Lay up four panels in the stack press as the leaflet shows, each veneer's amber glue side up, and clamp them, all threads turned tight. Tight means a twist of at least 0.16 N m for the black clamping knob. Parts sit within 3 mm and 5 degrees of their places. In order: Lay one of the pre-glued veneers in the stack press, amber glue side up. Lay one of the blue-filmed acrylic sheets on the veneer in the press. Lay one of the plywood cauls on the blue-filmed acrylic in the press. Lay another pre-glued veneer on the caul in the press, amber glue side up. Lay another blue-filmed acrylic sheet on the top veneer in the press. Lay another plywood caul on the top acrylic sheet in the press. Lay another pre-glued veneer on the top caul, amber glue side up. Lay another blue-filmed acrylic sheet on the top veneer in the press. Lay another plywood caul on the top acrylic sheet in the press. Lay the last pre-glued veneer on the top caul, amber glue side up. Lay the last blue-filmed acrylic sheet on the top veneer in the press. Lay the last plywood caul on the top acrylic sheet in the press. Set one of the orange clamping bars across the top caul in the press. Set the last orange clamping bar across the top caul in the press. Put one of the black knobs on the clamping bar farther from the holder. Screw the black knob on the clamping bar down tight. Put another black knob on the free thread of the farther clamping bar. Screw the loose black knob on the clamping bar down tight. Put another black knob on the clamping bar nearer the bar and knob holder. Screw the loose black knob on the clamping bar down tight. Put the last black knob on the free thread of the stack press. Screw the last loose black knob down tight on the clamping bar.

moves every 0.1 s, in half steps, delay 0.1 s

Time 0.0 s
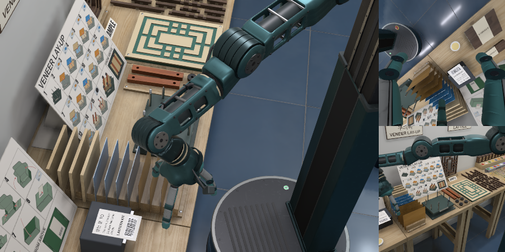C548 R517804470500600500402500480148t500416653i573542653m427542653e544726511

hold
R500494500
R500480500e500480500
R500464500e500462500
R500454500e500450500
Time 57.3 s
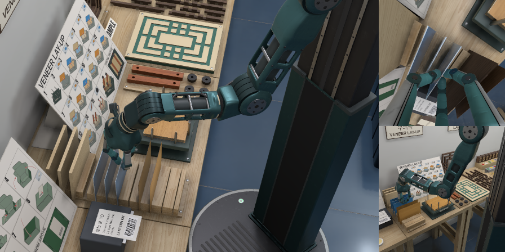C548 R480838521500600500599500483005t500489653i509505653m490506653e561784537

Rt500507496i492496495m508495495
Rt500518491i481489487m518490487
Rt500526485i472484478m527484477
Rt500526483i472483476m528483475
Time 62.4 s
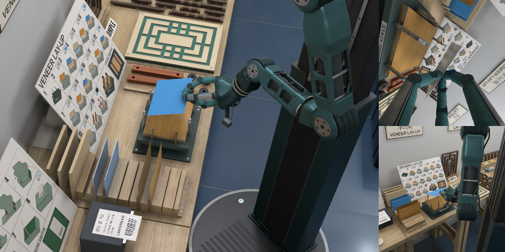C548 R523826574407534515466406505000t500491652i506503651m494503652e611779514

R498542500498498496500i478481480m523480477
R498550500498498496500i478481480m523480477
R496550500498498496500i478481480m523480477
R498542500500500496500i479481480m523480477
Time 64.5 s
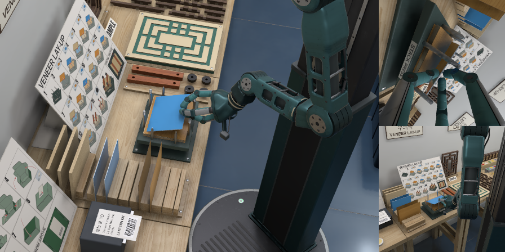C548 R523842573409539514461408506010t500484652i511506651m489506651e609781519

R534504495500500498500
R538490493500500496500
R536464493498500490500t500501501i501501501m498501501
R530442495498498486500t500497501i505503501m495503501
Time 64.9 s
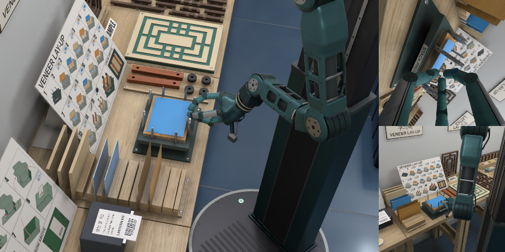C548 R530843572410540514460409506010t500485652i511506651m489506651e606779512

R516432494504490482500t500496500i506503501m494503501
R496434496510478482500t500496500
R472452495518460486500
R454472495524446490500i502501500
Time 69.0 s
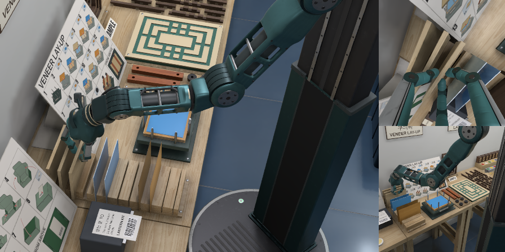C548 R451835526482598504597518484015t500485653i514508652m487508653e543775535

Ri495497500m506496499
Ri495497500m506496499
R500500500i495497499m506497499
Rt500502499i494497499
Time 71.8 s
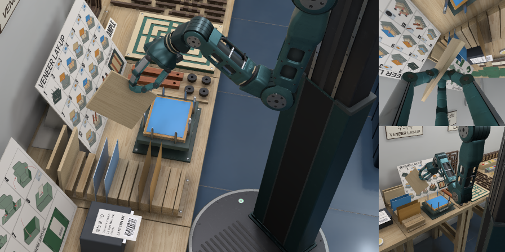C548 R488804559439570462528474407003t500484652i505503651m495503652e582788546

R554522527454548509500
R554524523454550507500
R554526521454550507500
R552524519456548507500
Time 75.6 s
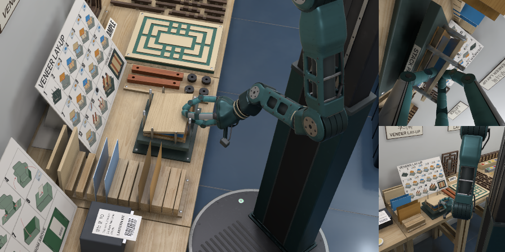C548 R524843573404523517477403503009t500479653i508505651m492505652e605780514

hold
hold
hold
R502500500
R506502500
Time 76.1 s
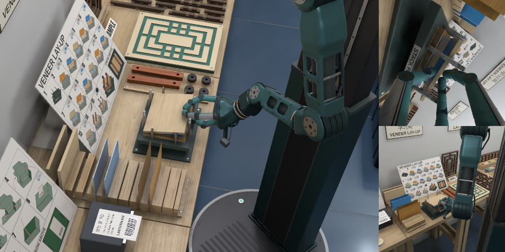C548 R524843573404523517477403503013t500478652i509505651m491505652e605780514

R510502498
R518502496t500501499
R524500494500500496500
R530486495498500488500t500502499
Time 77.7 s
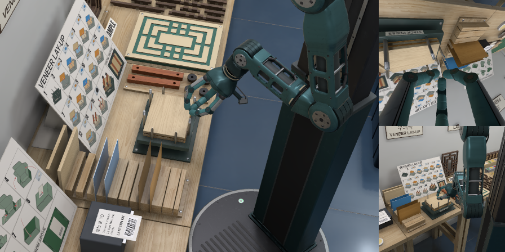C548 R526826561435568466475439424011t500485652i511507651m489506651e611782525

R459488457538424493500
R457488453538424495500
R457490449536424495500
R459492443536424497500
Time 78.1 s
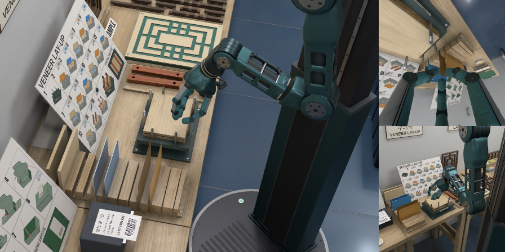C548 R518824551461582458522464409016t500484652i514508653m487508653e606786538

R459492437538424497500
R461496433538424497500
R463500429538426497500
R465504423538426497500
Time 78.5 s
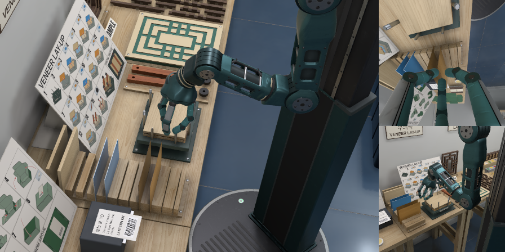C548 R510823538485594468568487428016t500484652i514508653m486508653e595788545

R467508419538426495500
R471514425536434495500
R479516436532444497500
R487514452522460496500
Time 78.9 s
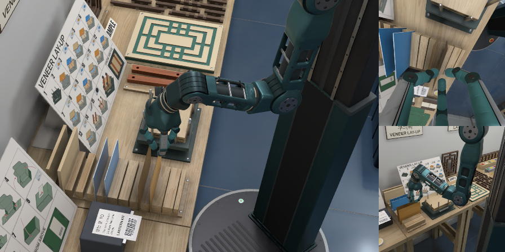C548 R504826522499600492595499468016t500484652i514508653m486508653e582788543

R493510470514476498500
R496506488506488500500
R498502498500496500500
R500500500
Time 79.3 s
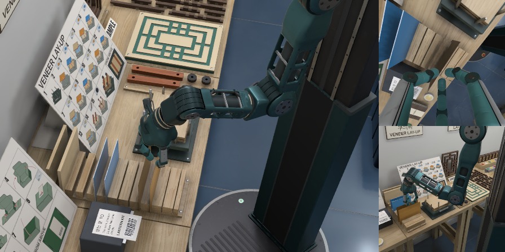C548 R503828517500600502599500484016t500484652i514508653m486508653e578788541

hold
hold
R500504500
R500510500
R500520500
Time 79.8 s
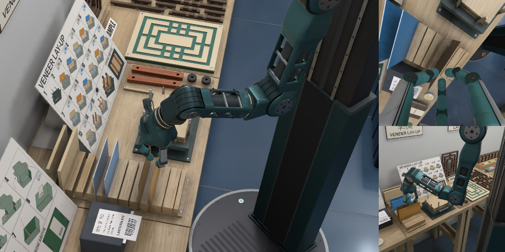C548 R503828517500600501599500484016t500484652i514508653m486508653e578788541

R500524500
R502526500
R502522500t500503500i497498500m503498500
R500516500498502502500t500505500i495497500m505497500
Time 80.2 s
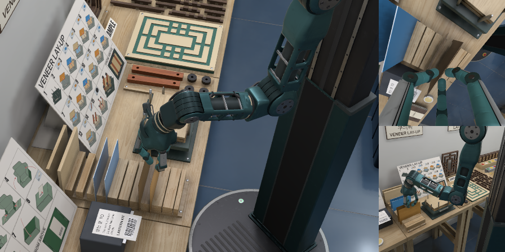C548 R503832517500600501599500484016t500484652i514508653m486508653e579788541

R500508500t500505500
R500504500500500500500t500505500i495497500m505497500
R500502500t500505500i495497500m505497500
Rt500501500i495497500m505497500
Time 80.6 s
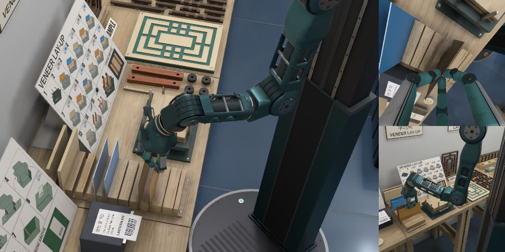C548 R503835517500600500599500483005t500489653i509505653m491505653e580788542

Rt500505497i494496496m507496496
Rt500515491i483490487m518490486
Rt500523485i473485477m527484476
R500498500t500525484i471483475m529483474
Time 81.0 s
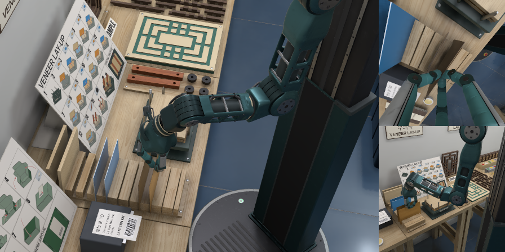C548 R503835517500600500599500484000t500491652i506504652m494503653e580788542

R500490500i472484475
R500476500t500523485
R498452500
R500428500
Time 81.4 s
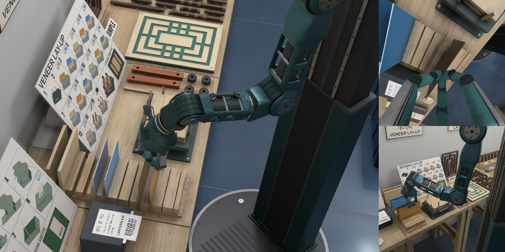C548 R503833517500600500599500484000t500492652i505503651m495503652e579788541

R500406500
R500394502498502500500
R502400514494510500500
R506420526486520500500
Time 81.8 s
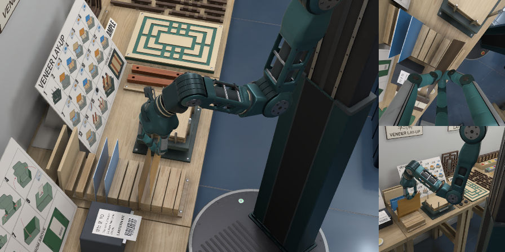C548 R503814517499600499599501483000t500492652i505503651m495503652e574787539

R511452542476532500500
R517478556470544501500
R523496564466552501500
R525504564464556501500
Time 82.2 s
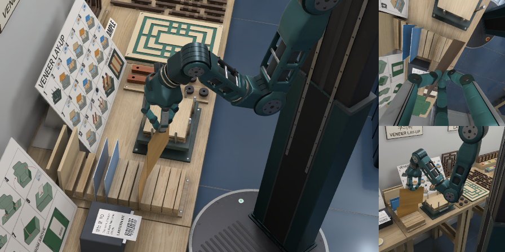C548 R505803525497599484592496462000t500492652i505503651m495503652e573787541

R527510563464560501500
R527512561466560503500
R529512557468560503500
R531512555468560501500
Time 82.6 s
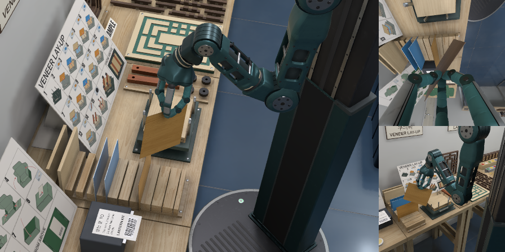C548 R510804538484591462569482429000t500492652i505503651m495503652e584788545

R531514551468560501500
R531516547468562503500
R529516543470562503500
R529518539470562503500
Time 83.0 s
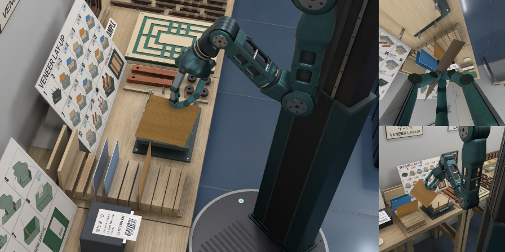C548 R516807549463580452533463413000t500492652i505503651m495503652e596787541

R527520537470560503500
R525520534468560505500
R523522530468562507500
R521524528470562507500
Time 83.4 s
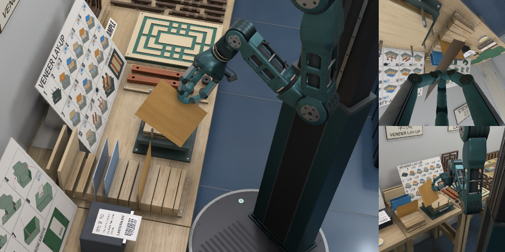C548 R521810557440567457496443418000t500492652i505503651m495503652e605785532

R520524526470560507500
R518524524468560509500
R514526524466560513500
R512526524466558513500
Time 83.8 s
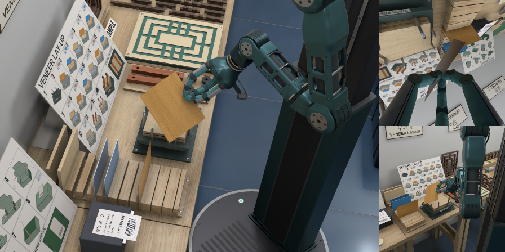C548 R524815563420555474467425442000t500492652i505503651m495503652e610782522

R508528524466558515500
R506530524466556515500
R502528524468550517500
R500524520472542515500
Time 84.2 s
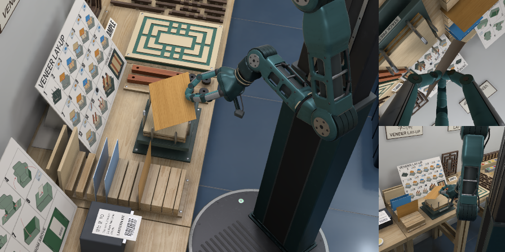C548 R525820569409542498459411480000t500492652i505503651m495503652e611779514

R500518514478532512500
R500512510486520508500
hold
R500502502498502500500
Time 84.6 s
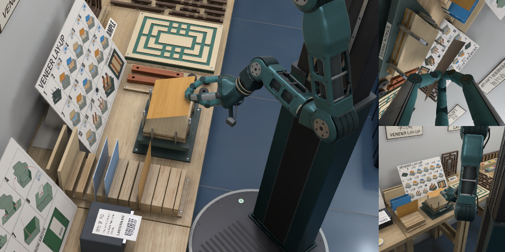C548 R525824573407535515466406505000t500492652i505503651m495503652e610778512

hold
hold
hold
R498506500
R498514500
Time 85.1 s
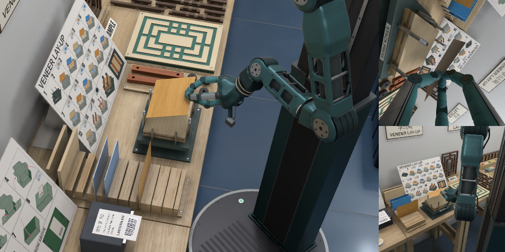C548 R525824573407535515466406506000t500492652i505503651m495503652e610778512

R500528500502502500500
R500540500
R502548500502502504500
R502548500502500506500
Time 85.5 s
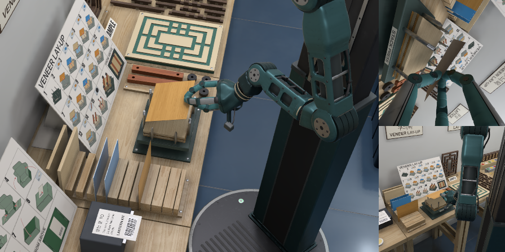C548 R525830573408534516466406505000t500492652i505503651m495503652e611778513

R502544500502500508500
R500538500502500510500
R500530500502500510500
R500520500502500506500
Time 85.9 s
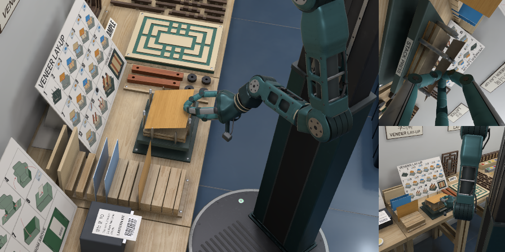C548 R525839573406528517472404504000t500492652i505503651m495503652e607779513

R500510500500500504500
R500506500500500502500t500518489i478487483m523487482
R502504500t500506497i492495495m508495495
Rt500499500i501500500m499500500
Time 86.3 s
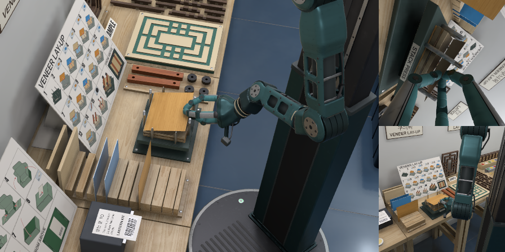C548 R525842573405525517476403504000t500492652i505503651m495503652e605780513

R500502500t500499500
R500500500500500502500t500499499i501501499m499501499
R500500500t500499499i501501499m499501499
Rt500497499i503502499m497502499
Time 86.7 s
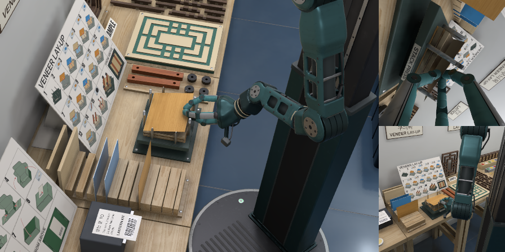C548 R525842573404524517476403503002t500489652i507504652m493504652e605780513

Rt500497500i502501500m498501500
Ri502501500m498501500
Rt500500501i502501501m497502501
Rt500500501i503502501
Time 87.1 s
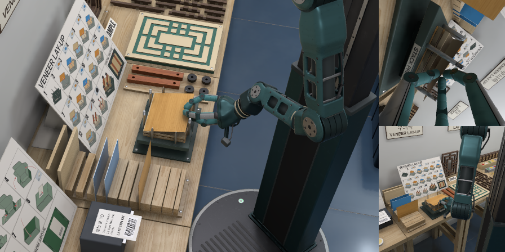C548 R525842573404524517477403504008t500486652i510506651m490506652e605780513

hold
hold
R504502498
R510502498
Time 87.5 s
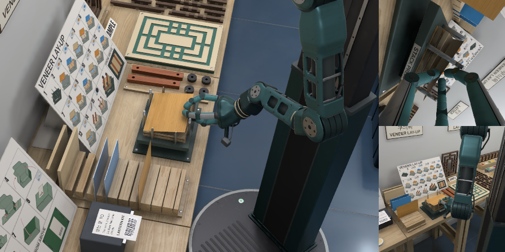C548 R525842573404524517477403504012t500486653i513507652m488507652e605780513

R518502496500500498500t500499500
R524500494500500496500
R530486495498500490500
R530468495496496480500t500498500i502501500m498501500
